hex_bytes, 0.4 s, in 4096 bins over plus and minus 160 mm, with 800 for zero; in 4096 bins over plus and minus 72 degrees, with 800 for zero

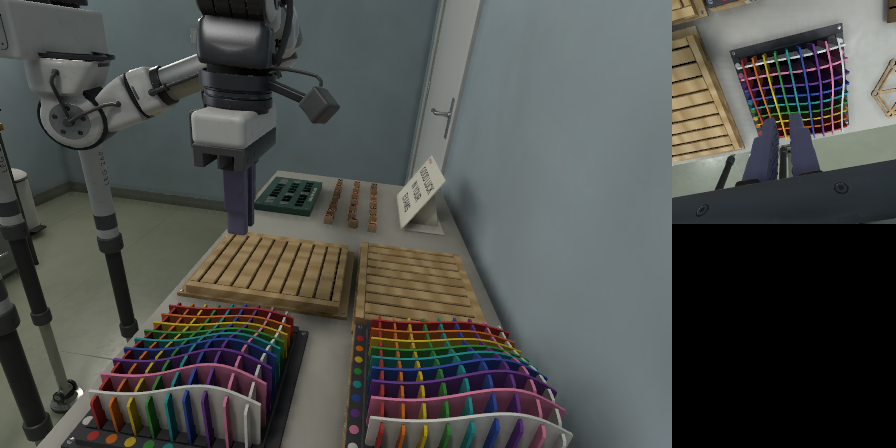R -88 179 369, 0 100 0, -10 0 -99, 12. Base. Camera 397, 4 43 90, 100 -10 0

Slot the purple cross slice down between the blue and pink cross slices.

81B7E67D3800800800866800800800
